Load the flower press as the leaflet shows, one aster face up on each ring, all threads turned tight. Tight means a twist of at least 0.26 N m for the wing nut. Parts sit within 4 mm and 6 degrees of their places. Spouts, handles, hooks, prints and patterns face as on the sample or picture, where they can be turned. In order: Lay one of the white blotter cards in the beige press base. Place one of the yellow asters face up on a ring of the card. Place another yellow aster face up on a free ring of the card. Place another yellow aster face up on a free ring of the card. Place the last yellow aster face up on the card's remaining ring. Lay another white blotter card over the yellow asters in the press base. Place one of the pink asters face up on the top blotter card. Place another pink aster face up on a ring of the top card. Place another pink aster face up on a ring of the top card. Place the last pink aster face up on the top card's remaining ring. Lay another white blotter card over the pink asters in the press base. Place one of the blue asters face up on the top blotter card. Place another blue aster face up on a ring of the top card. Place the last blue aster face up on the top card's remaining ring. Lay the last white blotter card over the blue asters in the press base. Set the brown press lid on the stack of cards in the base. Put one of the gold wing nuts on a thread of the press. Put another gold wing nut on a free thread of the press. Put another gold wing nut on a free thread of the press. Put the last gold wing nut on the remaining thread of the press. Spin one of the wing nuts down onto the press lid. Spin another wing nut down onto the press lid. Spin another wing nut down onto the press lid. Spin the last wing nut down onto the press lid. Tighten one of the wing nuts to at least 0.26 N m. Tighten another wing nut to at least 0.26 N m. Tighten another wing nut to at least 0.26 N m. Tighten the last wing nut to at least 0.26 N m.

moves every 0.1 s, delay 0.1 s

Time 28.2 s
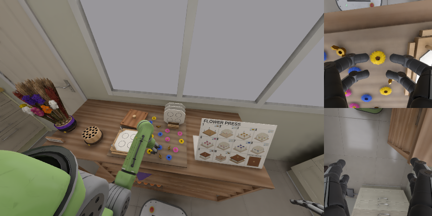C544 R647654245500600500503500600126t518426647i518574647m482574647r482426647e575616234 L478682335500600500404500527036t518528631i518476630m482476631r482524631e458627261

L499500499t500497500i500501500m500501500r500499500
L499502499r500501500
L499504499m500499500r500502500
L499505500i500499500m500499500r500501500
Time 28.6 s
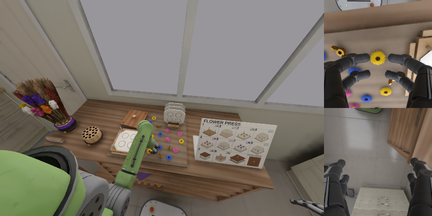C544 R647654245500600500503500600126t518426647i518574647m482574647r482426647e575616234 L478683335500600500404500527031t518524631i518478630m482478630r482523631e458627261

L499506500
L499506499
L500505499
hold
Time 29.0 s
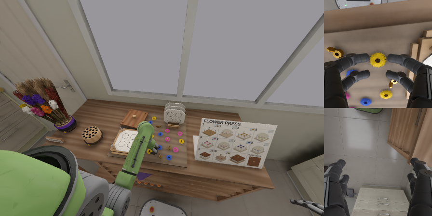C544 R647654245500600500503500600126t518426647i518574647m482574647r482426647e575616234 L478685335500600500404500527031t518523631i518477630m482477630r482524631e458628261

L499501499
hold
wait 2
L499502500
L499504500
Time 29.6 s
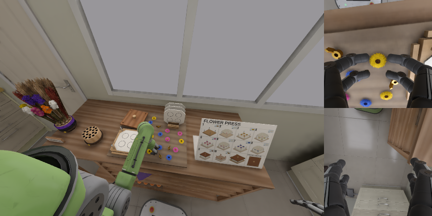C544 R647654245500600500503500600126t518426647i518574647m482574647r482426647e575616234 L478686335500600500404500527031t518523631i518477630m482477630r482524631e457629261

L499506499
L499507499
L499507499
L500505500
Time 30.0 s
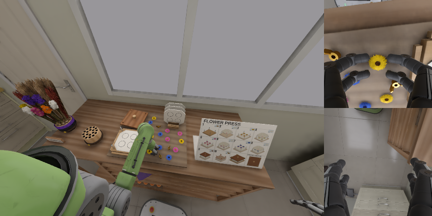C544 R647654245500600500503500600126t518426647i518574647m482574647r482426647e575616234 L478688335500600500404500527031t518523631i518477630m482477630r482524631e457629261

hold
L499501499
hold
Lt500495500i500505500m500505500r500495500
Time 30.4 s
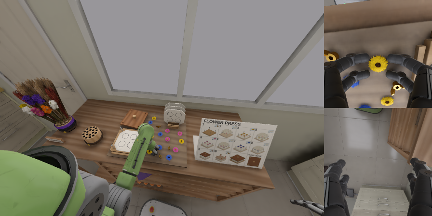C544 R647654245500600500503500600126t518426647i518574647m482574647r482426647e575616234 L479690335500600500404500527031t518523631i518477630m482477630r482524631e458630261

hold
Lm500505500r500495500
Lt500500499i500501499m500502499r500498499
Lt500500499i500501499m500501499r500499499
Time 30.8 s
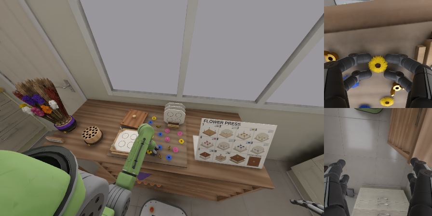C544 R647654245500600500503500600126t518426647i518574647m482574647r482426647e575616234 L479690335500600500404500527022t518519631i518481630m482481630r482519631e457630261

Lt500501500i500500501m500500501r500499500
Li500502500m500502500r500498500
Lt500499501i500501501m500500501r500500501
Lt500498500i500502499m500502499r500499500
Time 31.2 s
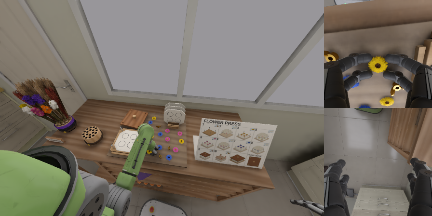C544 R647654245500600500503500600126t518426647i518574647m482574647r482426647e575616234 L479690335500600500404500527022t518519630i518482630m482482631r482518630e457630261

hold
L499499500i500502499m500502499r500498499
L499497500
L498493504
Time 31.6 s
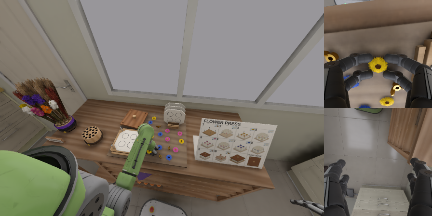C544 R647654245500600500503500600126t518426647i518574647m482574647r482426647e575616234 L479690335500600500404500527019t518518630i518483630m482483630r482517630e457630261

L495489511500499500500t500499500
L488482517
L479475519500498500500r500499500
L472469518500497500500i500499500
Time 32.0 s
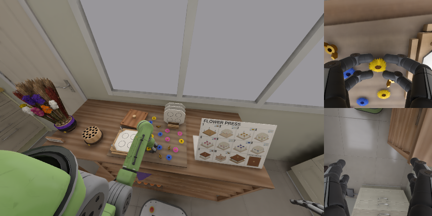C544 R647654245500600500503500600126t518426647i518574647m482574647r482426647e575616234 L476685339500600500403500526018t518517630i518484630m482484630r482517630e458628264

L467466517500497500500
L464467516501497500500t500501500m500500501
L462472516501497501500
L460481516500497501500
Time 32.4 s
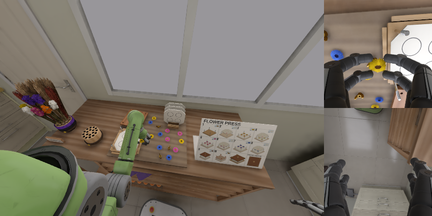C544 R647654245500600500503500600126t518426647i518574647m482574647r482426647e575616234 L464672346501600500402501522018t518517630i518483630m482484630r482517630e457623270

L458493517500497500500
L457505519500497500500
L457513520500497501500r500501500
L459517520500497501500
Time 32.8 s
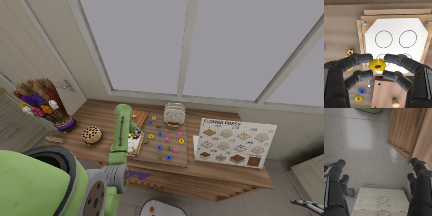C544 R647654245500600500503500600126t518426647i518574647m482574647r482426647e575616234 L447668354501600500402501518019t518518630i518483630m482483631r482517630e453621279

L464518518
L472516514501498501500
L481511509t500499500r500499500
L490506505
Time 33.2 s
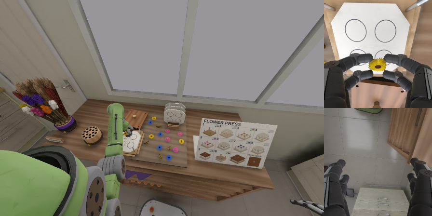C544 R647654245500600500503500600126t518426647i518574647m482574647r482426647e575616233 L432675361501600499401501514019t518518630i518483630m482483631r482518630e449623287

hold
R500500499
L500499499
hold
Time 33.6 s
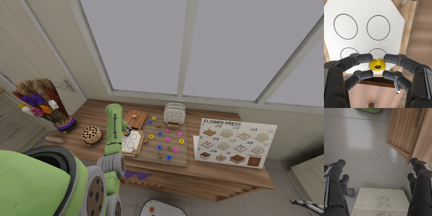C544 R647654245500600500503500600126t518426647i518574647m482574647r482426647e575616233 L430677363500600500401500514019t518517630i518483630m482483631r482517630e448623288

hold
hold
L501500499
hold
hold
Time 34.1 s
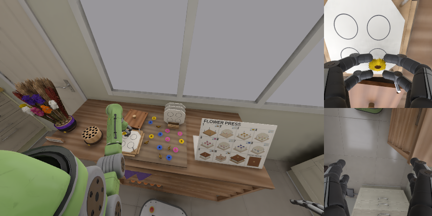C544 R647654245500600500503500600126t518426647i518574647m482574647r482426647e575616233 L430677363500600500401500514019t518517630i518483630m482483631r482517630e448623288

hold
L499502500
L499505500
L500509499500500499500
L500512499
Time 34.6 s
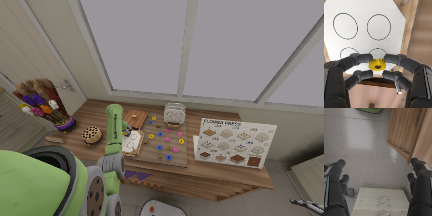C544 R647654245500600500503500600126t518426647i518574647m482574647r482426647e575616233 L430678363500600500401500514019t518517630i518483630m482483631r482517630e448623288

L499513499
L499511499
L500508499
L500504499
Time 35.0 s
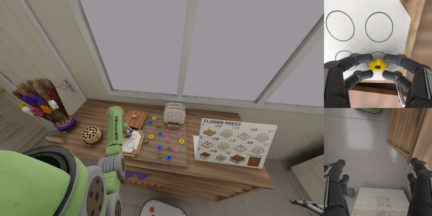C544 R647654245500600500503500600126t518426647i518574647m482574647r482426647e575616233 L430683363501600500401501514019t518517630i518483630m482483631r482517630e448625288

Lt500501500i500499501m500499500r500501500
Lt500503500i500497501m500497500r500503500
Lt500504500i500496501m500495500r500505500
hold
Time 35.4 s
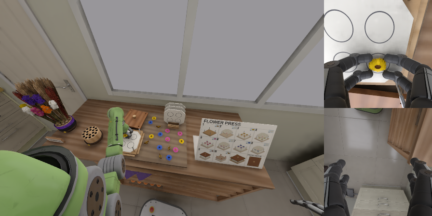C544 R647654245500600500503500600126t518426647i518574647m482574647r482426647e575616233 L430684363500600500401500514019t518518630i518482630m482483631r482517630e448626288

Lt500502500
hold
Li500499500
hold
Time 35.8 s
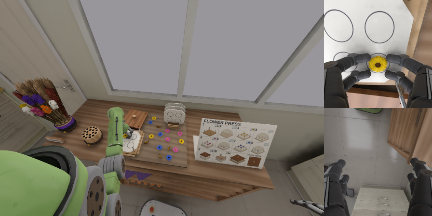C544 R647654245500600500503500600126t518426647i518574647m482574647r482426647e575616233 L430684363500600500401500514028t518522630i518478631m482478631r482522630e448626288

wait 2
L499495499
L499489499
L500478499
L500469500
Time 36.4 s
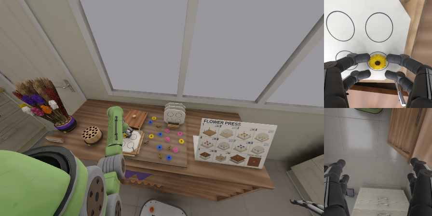C544 R647654245500600500503500600126t518426647i518574647m482574647r482426647e575616233 L430681363500600500401500514028t518522630i518478631m482478631r482522630e448625288

L500464499
L500465499
L499473499
L499483500
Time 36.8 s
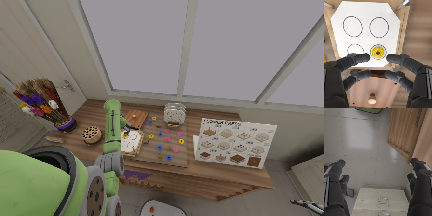C544 R647654245500600500503500600126t518426647i518574647m482574647r482426647e575616233 L430667363500600501401500514028t518522630i518478631m482478631r482522630e448619289

L499493499
hold
L500500499
hold
B501499499
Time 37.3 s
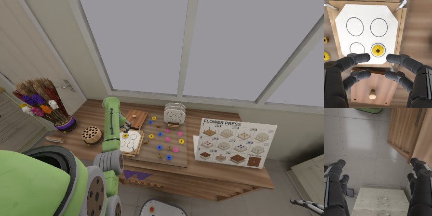C544 R647654245500600500503500600126t518426647i518574647m482574647r482426647e575616233 L430665363500600500401500514028t518522630i518478631m482478631r482522630e448617289

L499499499 B506495489
B514487472
B521480458
B523479456
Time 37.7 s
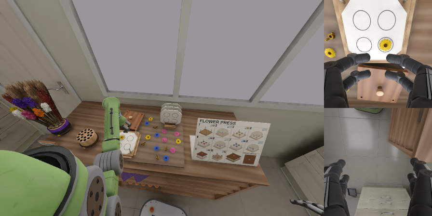C544 R648653246501600500503500600126t518426647i518574647m482574647r482426647e577616235 L431665364501600500401501514028t518522630i518478631m482478631r482522630e448617289

B519483466
B509492484
hold
hold
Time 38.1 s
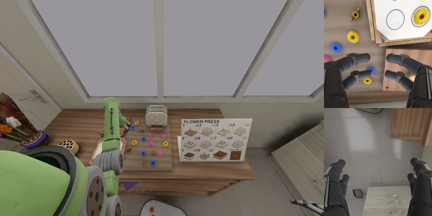C544 R645655244499600499503501600126t518426647i518574647m482574647r482426647e571616231 L428664362499600499401499514028t518522630i518478631m482478631r482522630e443617287

hold
hold
hold
hold
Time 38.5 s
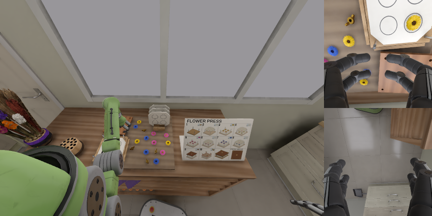C544 R648653246501600500503500600126t518426647i518574647m482574647r482426647e577616235 L431665364501600500401501514028t518522630i518478631m482478631r482522630e450617291

hold
hold
L497499497
hold
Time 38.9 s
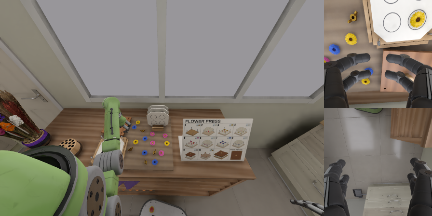C544 R647654245500600500503500600126t518426647i518574647m482574647r482426647e574616233 L430664363500600500401500514028t518522630i518478631m482478631r482522630e447617289

L500501502t500502500i500498500m500498500r500502500
L504503508
L509507516
L513511524
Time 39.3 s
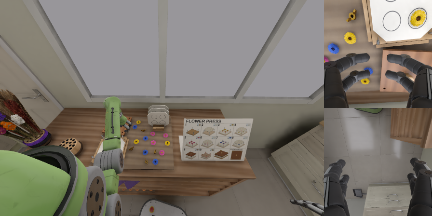C544 R647654245500600500503500600126t518426647i518574647m482574647r482426647e576616234 L431665365501600500401501514031t518523630i518477631m482477631r482523631e448617291

L516515532
L518518538
L520519541
L522520543
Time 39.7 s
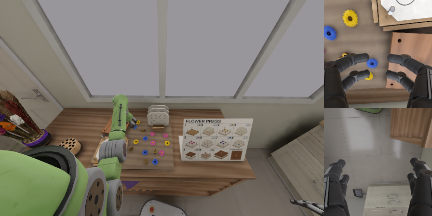C544 R647654245500600500503500600126t518426647i518574647m482574647r482426647e575616233 L438672379501600499401501514031t518524630i518476631m482476631r482524631e448616302

L521518540
L518516536
L514512528
L509508518
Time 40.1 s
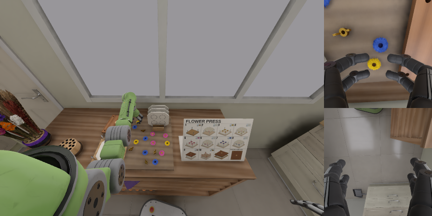C544 R647654245500600500503500600126t518426647i518574647m482574647r482426647e575616233 L446680395501600499401501514031t518524630i518476631m482476631r482524631e451610317

L505504509
hold
hold
hold
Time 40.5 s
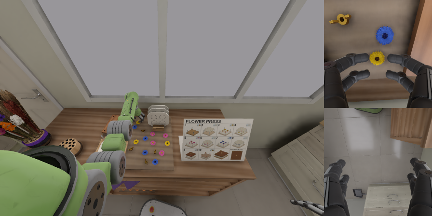C544 R647654245500600500503500600126t518426647i518574647m482574647r482426647e575616233 L448682399500600500401500514031t518524630i518476631m482476631r482524631e452607323

hold
L500501499500501500500
L500504499
L500508500
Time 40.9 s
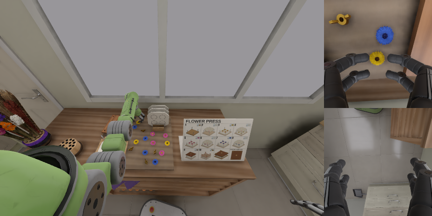C544 R647654245500600500503500600126t518426647i518574647m482574647r482426647e575616233 L448682399500600500401500515031t518524630i518476631m482476631r482524631e452608322

L501511500
L501512500
L501512499
L500508499
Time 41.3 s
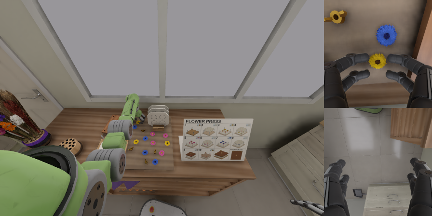C544 R647654245500600500503500600126t518426647i518574647m482574647r482426647e575616233 L448686399500600500401500515031t518524630i518476631m482476631r482524631e452608324

L499505499
L499501499
hold
hold
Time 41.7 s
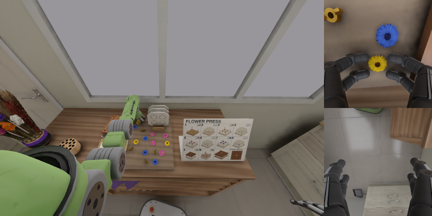C544 R647654245500600500503500600126t518426647i518574647m482574647r482426647e575616233 L448689399500600500401500515031t518524630i518476631m482476631r482524631e452608324

L500499499t500496500i500503500m500503500r500497500
Lt500494500i500505500m500506500r500495500
Li500505500
Lt500500499i500502499m500502499r500499500
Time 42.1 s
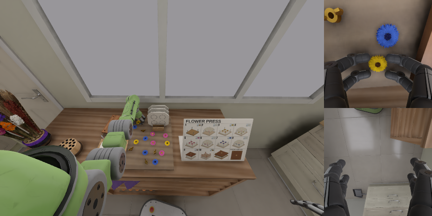C544 R647654245500600500503500600126t518426647i518574647m482574647r482426647e575616233 L449689399500600500401500515024t518519630i518479631m482480631r482521631e452608324

Lt500501500i500502499m500501499r500499500
Lt500502500i500501500
Li500502499m500503499r500498499
L499498499t500498500i500501500m500501500r500498500
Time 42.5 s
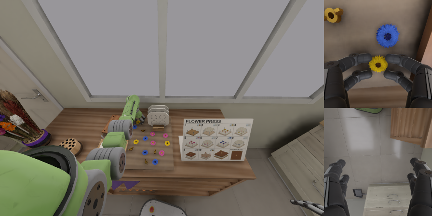C544 R647654245500600500503500600126t518426647i518574647m482574647r482426647e575616233 L449689399500600500401500515022t518520630i518482630m482482630r482519630e452608324

L500495499i500502499m500502499r500498499
L500489499m500501500
L500481498i500501500r500499500
L499470498i500501500m500501500r500499500
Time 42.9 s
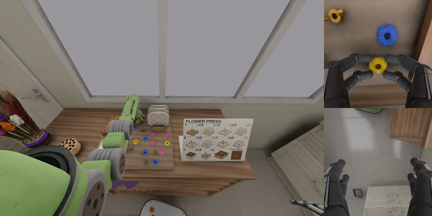C544 R647654245500600500503500600126t518426647i518574647m482574647r482426647e575616233 L449686399500600500401500515019t518518630i518483630m482483630r482517630e452608324

L499462498r500498500
L500459499t500499500
L500462499500500500500
L500472499
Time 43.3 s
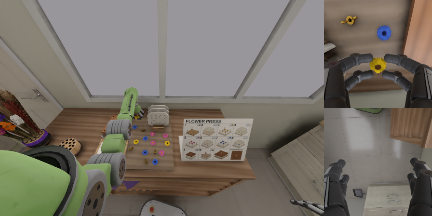C544 R647654245500600500503500600126t518426647i518574647m482574647r482426647e575616233 L449671399500600500401500515018t518518630i518483630m482484630r482516630e452605322

L499482499r500501500
L499491499
Lm500499500
hold
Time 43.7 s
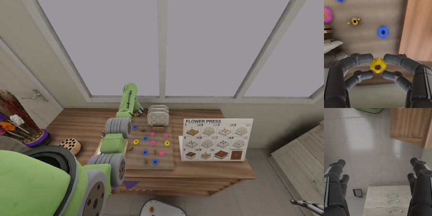C544 R647654245500600500503500600126t518426647i518574647m482574647r482426647e575616233 L448665399500600500401500515018t518517630i518484630m482484630r482517630e452602322

hold
B500498505
B501494518
Li500499500 B502488537
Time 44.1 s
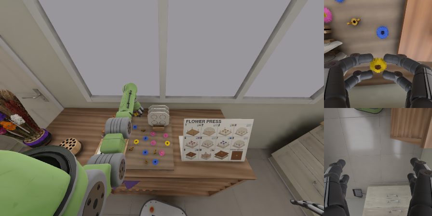C544 R647654245500600500503500600126t518426647i518574647m482574647r482426647e575616233 L449665399500600500401500515018t518517630i518484630m482483630r482517630e453601322

B503482553
B503479561
B503480560
B502483551
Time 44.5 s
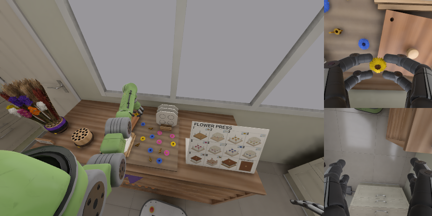C544 R647654245500600500503500600126t518426647i518574647m482574647r482426647e575616231 L449665399500600500401500515019t518517630i518483630m482483630r482517630e454601323

B502488535
B501495517
hold
hold
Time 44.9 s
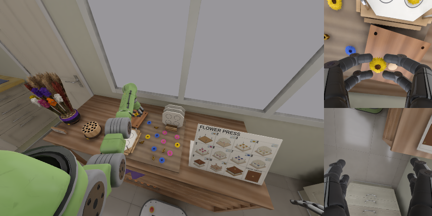C544 R647654245500600500503500600126t518426647i518574647m482574647r482426647e574616233 L448665399500600500401500515019t518517630i518483630m482483630r482517630e451601322

hold
hold
hold
hold
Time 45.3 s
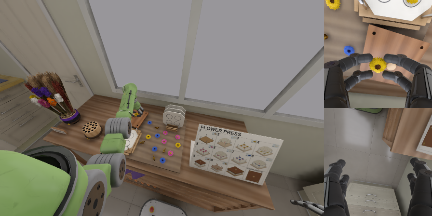C544 R647654245500600500503500600126t518426647i518574647m482574647r482426647e576616233 L449665399501600500401501515019t518517630i518483630m482483630r482517630e453601322

hold
hold
hold
L498498495
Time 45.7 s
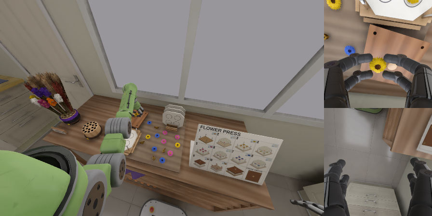C544 R647654245500600500503500600126t518426647i518574647m482574647r482426647e575616233 L448665399500600500401500515019t518517630i518483630m482483630r482517630e452601322

L497496490500501500500
L496495481
L494495472500502500500
L491497461500503500500
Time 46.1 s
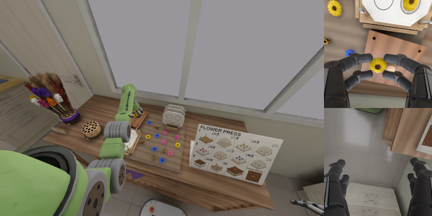C544 R647654245500600500503500600126t518426647i518574647m482574647r482426647e575616233 L447664394500600500401500516019t518517630i518483630m482483630r482517630e452603318

L488498454499503500500
L487500450499503500500
L487503451499503500500
L490511457499504500500
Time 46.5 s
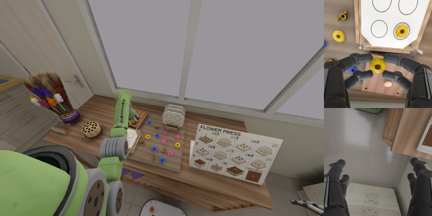C544 R647654245500600500503500600126t518426647i518574647m482574647r482426647e575616233 L443663376500600501402500520019t518517630i518483630m482483630r482517630e451611302

L492519467499503500500
L495525479499503500500
L496527488
L498522495499502500500
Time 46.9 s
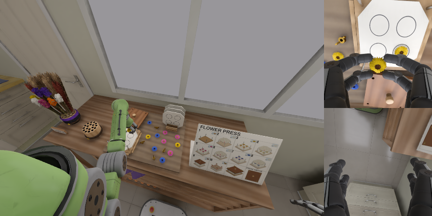C544 R647654245500600500503500600126t518426647i518574647m482574647r482426647e575616234 L440671365500600501403500524019t518517630i518483630m482483630r482517630e451617289

L499515497
L499507498
hold
hold
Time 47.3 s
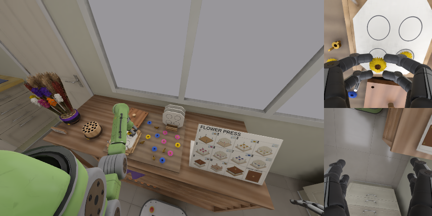C544 R647654245500600500503500600126t518426647i518574647m482574647r482426647e575616233 L440677363500600500403500526019t518517630i518483630m482483630r482517630e451620287

hold
L500502500
L500505500
L500509500
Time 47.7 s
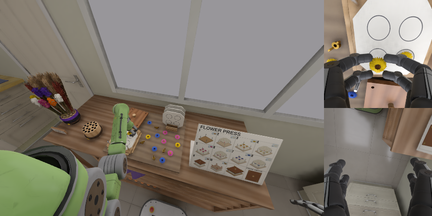C544 R647654245500600500503500600126t518426647i518574647m482574647r482426647e575616233 L440677364500600500403500526019t518517630i518483630m482483630r482517630e451620288

L500512500
L500512499
L499511499
L499508499
